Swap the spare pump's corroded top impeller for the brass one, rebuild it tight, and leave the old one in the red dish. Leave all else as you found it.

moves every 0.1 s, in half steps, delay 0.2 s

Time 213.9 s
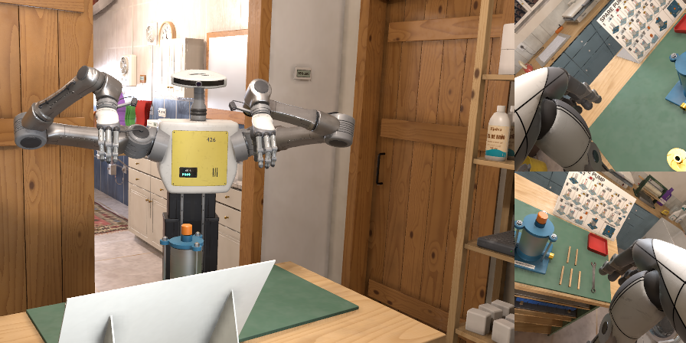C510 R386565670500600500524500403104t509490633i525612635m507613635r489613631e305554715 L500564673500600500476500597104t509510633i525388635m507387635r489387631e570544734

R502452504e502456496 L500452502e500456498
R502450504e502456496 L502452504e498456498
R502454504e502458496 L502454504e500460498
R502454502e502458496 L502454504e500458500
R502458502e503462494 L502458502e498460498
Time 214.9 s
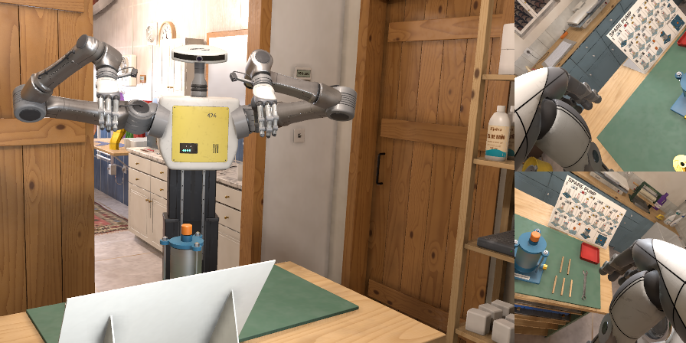C510 R386541670500600500524500403104t509490633i525612635m507613635r489613631e305531715 L500541673500600500476500597104t509510633i525388635m507387635r489387631e570521735

R502452502e503456494 L502452504e498456498
R502452502e503458494 L502452502e498458498
R502456504e502460496 L502456502e500460498
R502460504e500460498 L502460504e500462498
R502466504e500464500 L502468504e502464500
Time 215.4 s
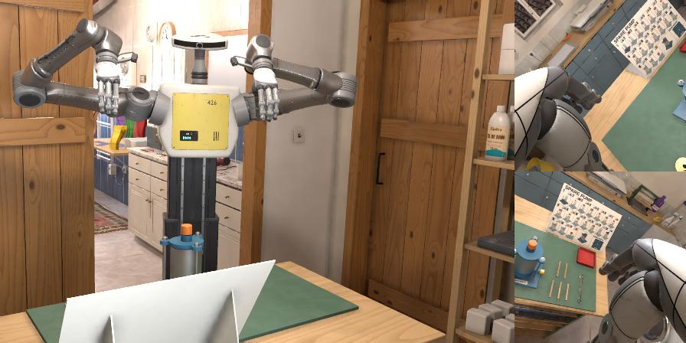C510 R386529670500600500524500403104t509490633i525612635m507613635r489613631e305519715 L500529673500600500476500597104t509510633i525388635m507387635r489387631e570509734

R502474504e500474498 L502476504e500474498
R500484504e502488496 L502484504
hold
hold
hold
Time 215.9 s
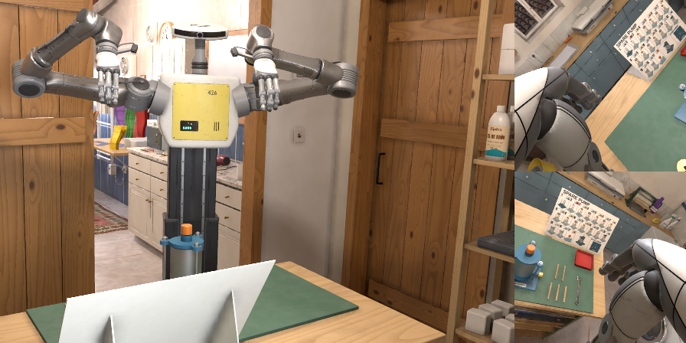C510 R386523670500600500524500403104t509490633i525612635m507613635r489613631e305510716 L500523673500600500476500597104t509510633i525388635m507387635r489387631e571501735

hold
L517498514e514486521
L536498521e530478545
L559496531e543484564
L575496541
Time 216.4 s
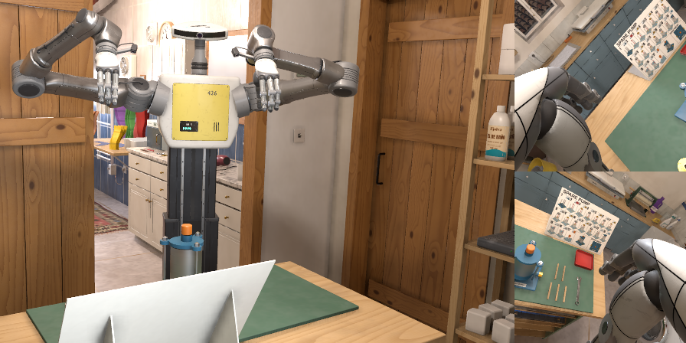C510 R386523670500600500524500403104t509490633i525612635m507613635r489613631e305510716 L502523674500600500476500597104t509510633i525388635m507387635r489387631e572500736

L586498546
L594500546
R502498502 L594500548
L594498548e539506604
L592498548
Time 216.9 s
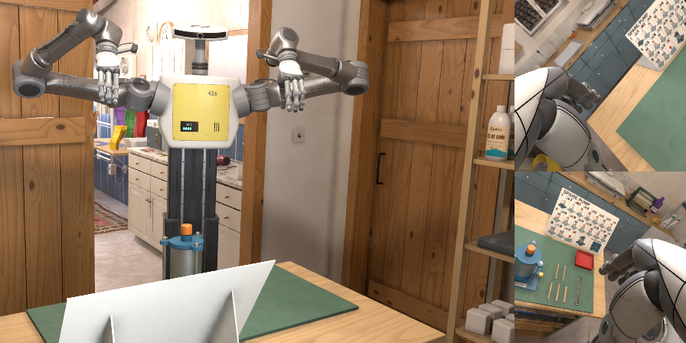C510 R386523670500600500524500403104t509490633i525612635m507613635r489613631e305510716 L522523684500600500476500597104t509510633i525388635m507387635r489387631e584498757

L590498546
L579498543
L565498536
L546498526
L531498517
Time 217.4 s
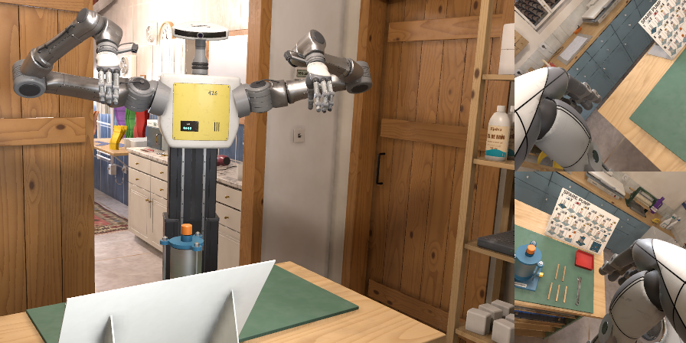C510 R387523670500600500524500403104t509490633i525612635m507613635r489613631e305510716 L545523695500600500476500597104t509510633i525388635m507387635r489387631e592497786

hold
L504498502
L500498502
hold
hold
